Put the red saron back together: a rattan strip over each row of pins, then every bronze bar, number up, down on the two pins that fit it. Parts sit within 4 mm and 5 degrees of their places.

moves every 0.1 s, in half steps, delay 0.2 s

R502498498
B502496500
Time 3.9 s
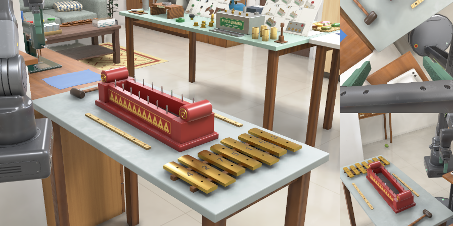C521 R381582672500600500518500402110e379486587

B508487500
B516475500
R506498494 B523463500
B527455500
B530451500
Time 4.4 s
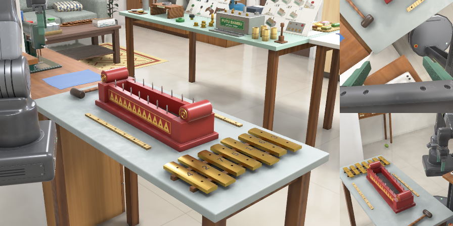C521 R387582666500600500519500402110e383486582

B530451500
B528454500
B524461499
B518471499
B510483500
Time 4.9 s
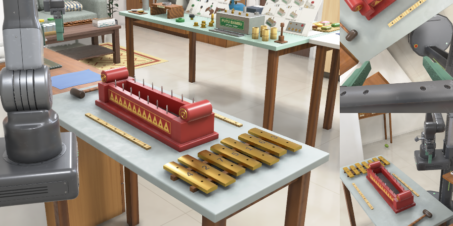C521 R408582643500600500518500402110e403486560

hold
hold
hold
hold
hold
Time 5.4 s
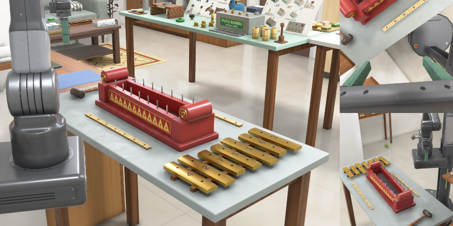C521 R412582638500600500518500402110e409486553

R526508503500506500496
R553518509500514500489
R579528516500520500500
R593534517500524500483
R599536519502524500500
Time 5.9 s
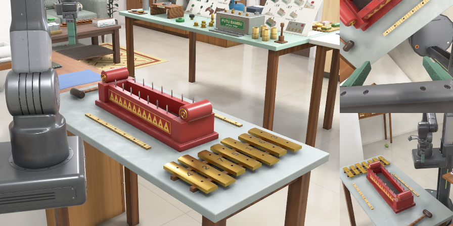C521 R420585640500600499512499401104e411487555

R597534519502524500493
R597534519500526500500
R599536519500526498494
R599536521500526498500
R597534521502526498493
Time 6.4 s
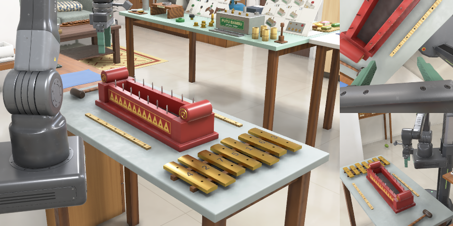C521 R446595645499600500488499401080e419491567

R597536519502524500500
R597536519500524500493
R597534519500526498500
R597534519500526498494
R597534519502524498500
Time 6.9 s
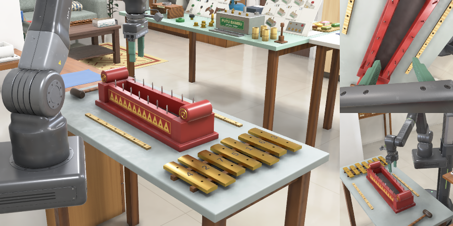C521 R473605651499600500465499406066e431499581

R597536519502524500493
R595536519500526500500
R595536519500526498494
R593536519500524498500
R593540519502524498494
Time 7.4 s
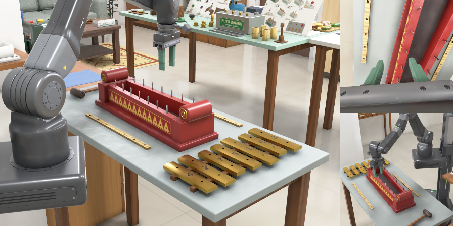C521 R500615657499600499443499418047e447512592

R589550517502524498500
R581560516502522500496
R569572514500518500500
R557580511500514498500
R538584508502510498500
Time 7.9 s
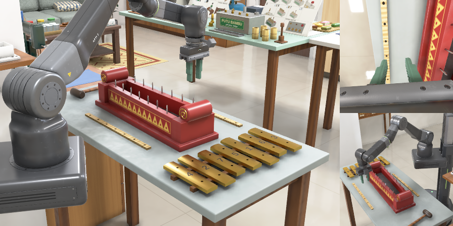C521 R524629663499600500427499432037e463531601

R520582503502506498500
R508566500
R502544500
R498520498
R498504498
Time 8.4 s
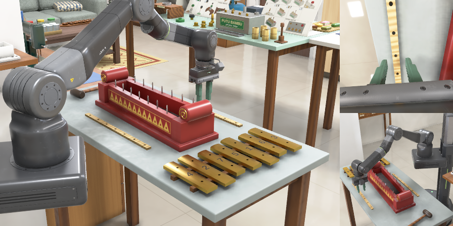C521 R532650664500600500422500437037e471548607

hold
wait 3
R498496496
hold
R498496498
hold
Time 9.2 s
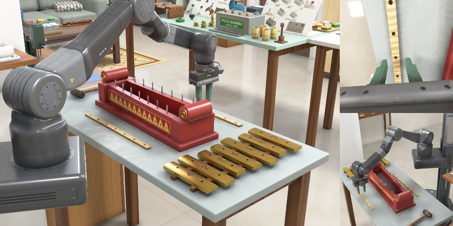C521 R532652664500600500422500437037e472550608

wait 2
R500514496
R500532498500502500500
R500538498
R500528498
R500514498
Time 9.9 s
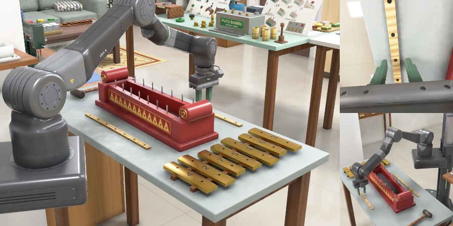C521 R532656664500600500422500438037e472552608

hold
hold
R498496498500500500463
hold
R498498498
hold
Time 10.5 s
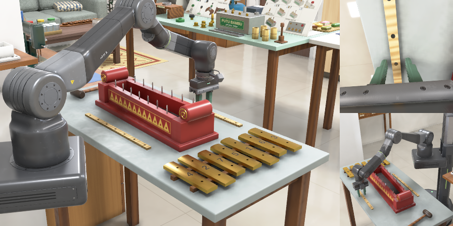C521 R532659664500600500422500438037e473555609

hold
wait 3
R498470498
R498438496
R492410494
R482398491
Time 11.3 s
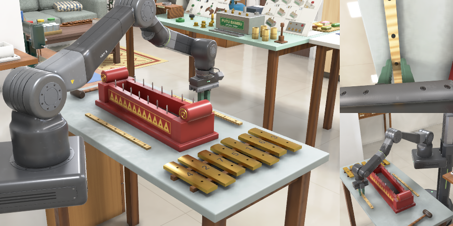C521 R532655664500600500422500438017e472553609

R465396486
R449404481
R431420474
R416436468500498502500
R406456465
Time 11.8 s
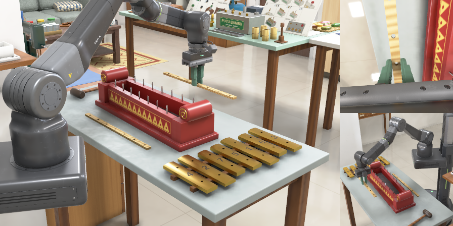C521 R523630661500600500422500438017e465533602

R402472463
R404488463
R414502466
R443518479
R471526489
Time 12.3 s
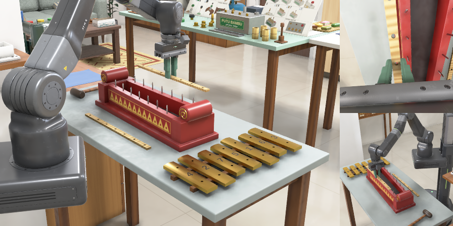C521 R498622652500600500422500437017e450513592

R490520495
hold
hold
hold
R500506500
R500514502
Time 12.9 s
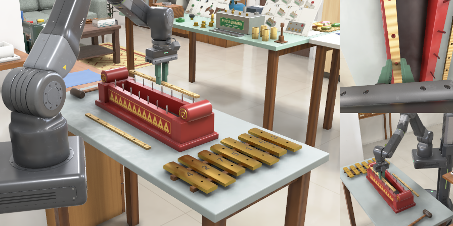C521 R492626650499600500422499437017e446511592

R500518502
R500516500
R498518498
R498522498
R498524498
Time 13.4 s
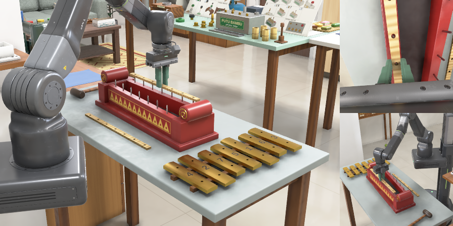C521 R492630650499600500422499437017e447513594

R500522498
R500512498
hold
hold
R498500498500498500513
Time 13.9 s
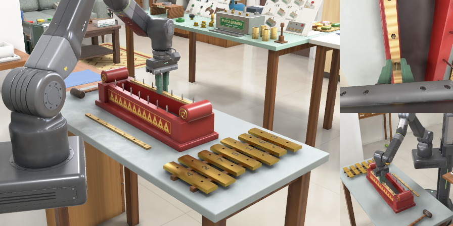C521 R492636650499600500422499437017e448516596

hold
hold
hold
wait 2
R500482498
R498456496
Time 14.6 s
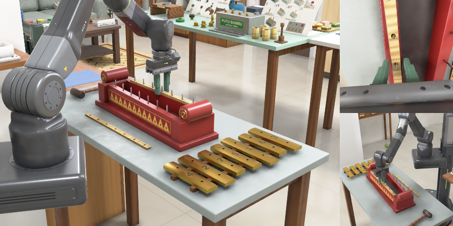C521 R492636650499600500423499436030e448516596

R485436487
R460430470
R437444453500500500503
R423472442
R417496436500500500500
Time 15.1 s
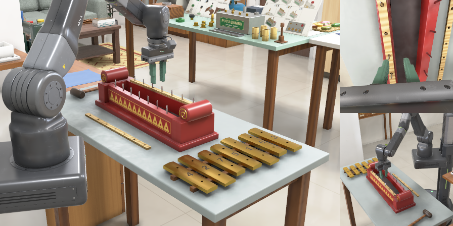C521 R487623646500600500423500436030e444508590

R412510434
R415522436
R421536440
R429552446
R439570453
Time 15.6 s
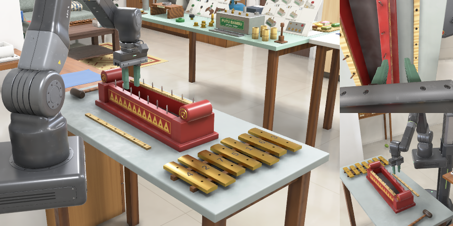C521 R464625630500600500423500436033e431497578

R456584464500500500503
R473588477
R485576487
R494556492
R498534496
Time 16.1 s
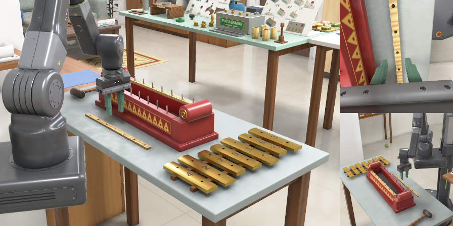C521 R452645620500600500423500436036e428502586

R500514498
hold
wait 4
R502500500
hold
hold
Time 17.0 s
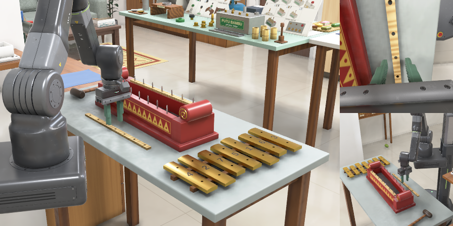C521 R451652620500600500423500436036e429507593

hold
R500516498
R502532498
R502534498
R500528498
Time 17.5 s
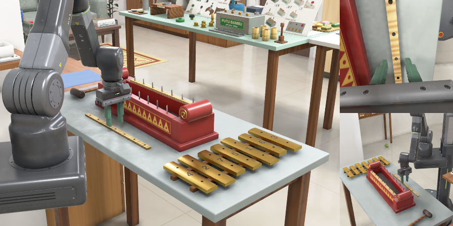C521 R452654620500600500423500436036e429508594

R500516498
hold
R500498498
R500498498500500500464
hold
hold
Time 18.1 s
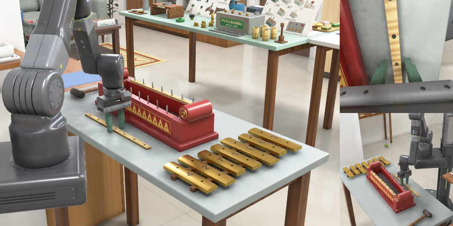C521 R452659620500600500423500436036e430513599

hold
hold
hold
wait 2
R500472498
R500440498
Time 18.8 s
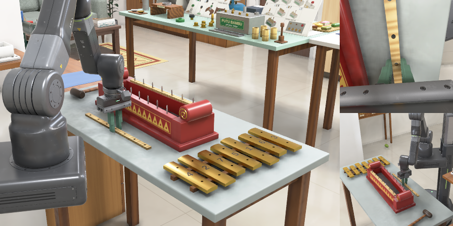C521 R452659620500600500423500436017e430513599

R502414500
R508400504
R519396513500502500500
R529400521500504500500
R546416532498506500500
